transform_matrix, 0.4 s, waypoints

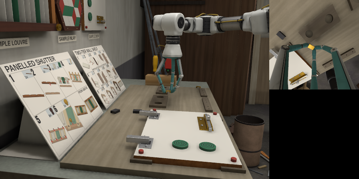R 428 -385 96, 0 -1 -100, -99 11 0, 16, tips 0 -29 200, 6 4 200, -6 4 199. Base. Camera 956 596 360, -33 -91 -23, -94 34 1
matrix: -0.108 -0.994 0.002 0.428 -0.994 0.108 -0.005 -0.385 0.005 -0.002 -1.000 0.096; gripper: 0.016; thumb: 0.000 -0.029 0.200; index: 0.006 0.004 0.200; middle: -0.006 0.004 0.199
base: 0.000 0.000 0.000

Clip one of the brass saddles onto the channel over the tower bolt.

matrix: -0.304 -0.953 -0.001 0.432 -0.953 0.304 0.002 -0.222 -0.001 0.002 -1.000 0.096; gripper: 0.001; thumb: 0.000 -0.025 0.199; index: 0.005 0.001 0.200; middle: -0.005 0.000 0.198
